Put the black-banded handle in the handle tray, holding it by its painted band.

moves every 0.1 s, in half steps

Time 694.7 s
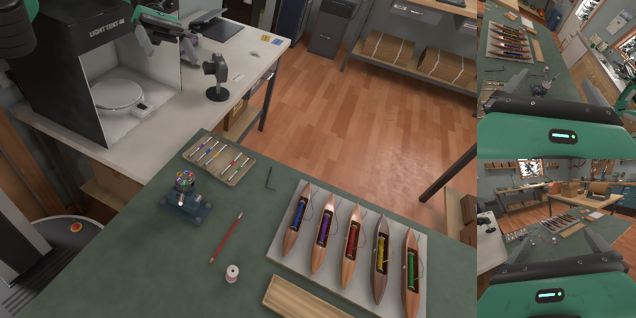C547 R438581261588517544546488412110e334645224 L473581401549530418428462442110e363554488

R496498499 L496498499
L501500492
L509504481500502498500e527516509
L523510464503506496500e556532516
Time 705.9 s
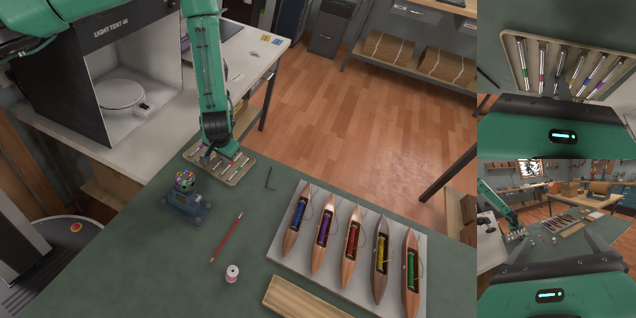C547 R438581261588517544546488412110e334645224 L509672405516595525415500553009e474538430

hold
hold
hold
L498490500
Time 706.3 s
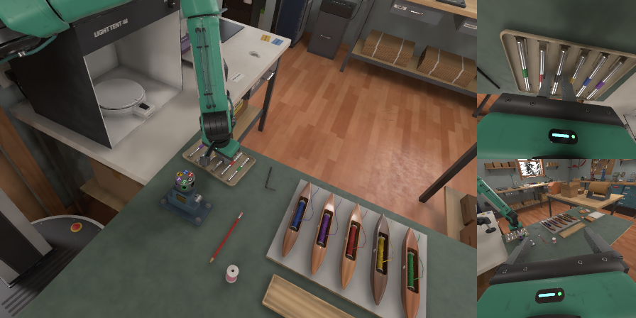C547 R438581261588517544546488412110e334645224 L509672405516595525415500553020e474538430

L496476499
L494456501493500495500
L490434500484502487500
L484426499477504482540
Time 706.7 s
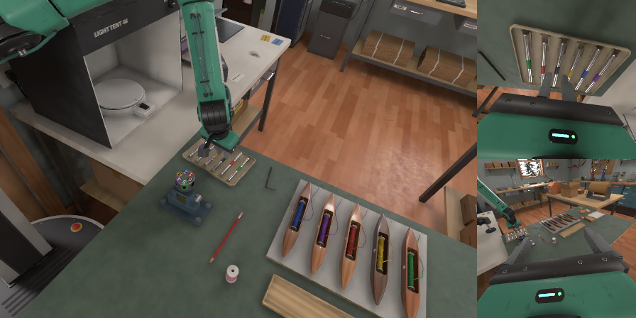C547 R439581261588517544547488412110e334645224 L508663405520596520416507553020e468533439

L482424499473504479500
L484436497479504484500
L489452496486502489500e458472529
L492472499
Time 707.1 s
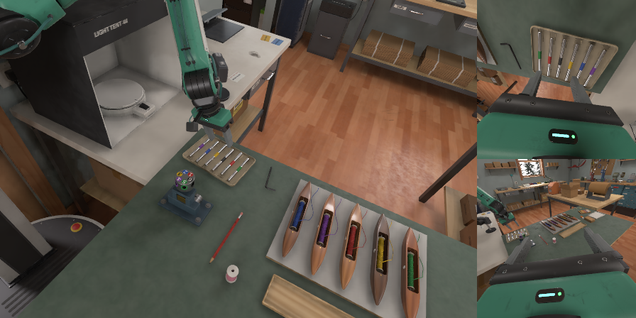C547 R438581261588517544546488412110e334645224 L505650405532595504419525553060e454526453

hold
L496496499500500500500
hold
hold
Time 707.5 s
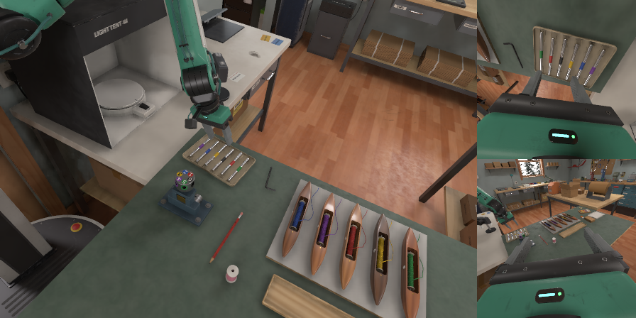C547 R439581261588517544547488412110e334645224 L505649405533594503419526553060e453525453

hold
L498496500
hold
hold
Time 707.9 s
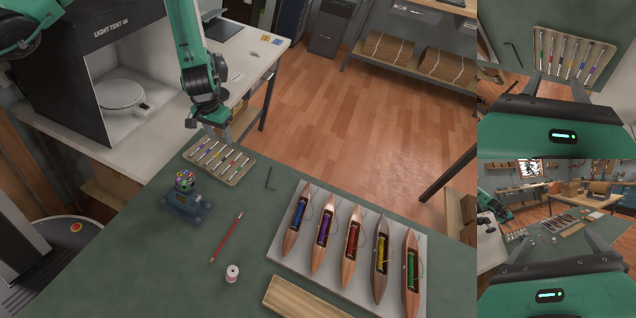C547 R438581261588517544546488412110e334645224 L505648405533594503419526553060e453525453

hold
hold
hold
hold
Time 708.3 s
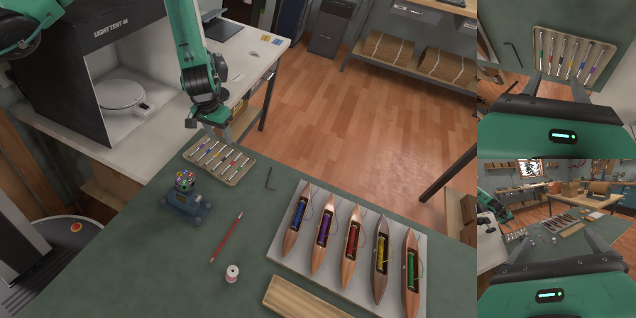C547 R438581261588517544546488412110e334645224 L505648405533594503419526553060e453525453

done
